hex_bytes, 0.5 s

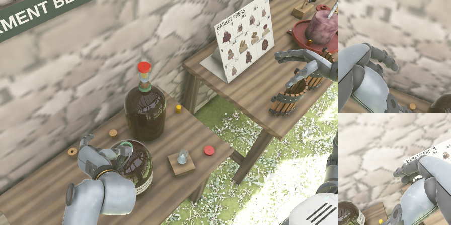R 409 659 641, -83 55 -3, -9 -8 99, 96, tips 17 -13 122, 29 106 124, 6 107 125, -18 107 121. L -144 701 373, 19 64 75, 97 0 -24, 48, tips 17 -2 124, 27 -90 125, 6 -44 75, -13 -40 67. Camera 1104, 4 82 57, 100 -5 0

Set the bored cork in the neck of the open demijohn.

8008008008008008000008008008008008008008008008008008008004B449EBA88507B97138B98038037F68018047FA8007FF7FF8057FE7F4
